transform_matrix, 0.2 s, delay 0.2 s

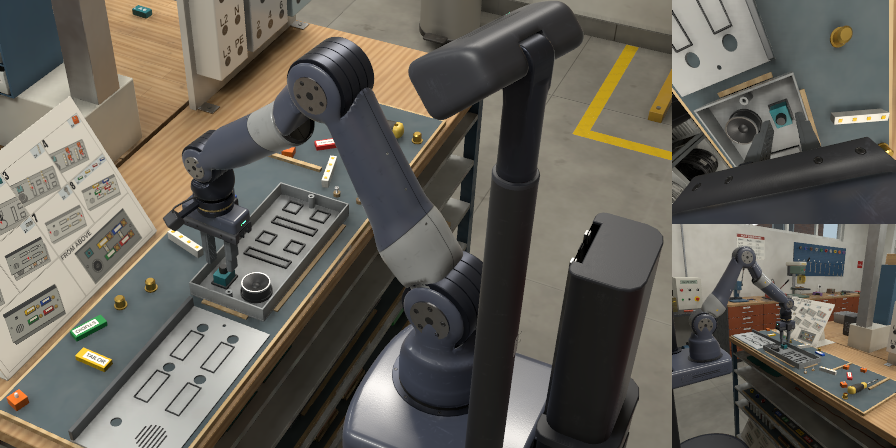R 510 -61 63, 0 0 -100, 100 -6 0, 34. Base. Camera -318 1062 1293, 36 -68 -64, -89 -46 -2
matrix: 0.064 0.998 -0.004 0.510 0.998 -0.064 -0.001 -0.061 -0.001 -0.004 -1.000 0.063; gripper: 0.034
base: 0.000 0.000 0.000

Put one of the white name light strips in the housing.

matrix: 0.595 0.804 -0.004 0.545 0.804 -0.595 0.000 -0.076 -0.002 -0.003 -1.000 0.079
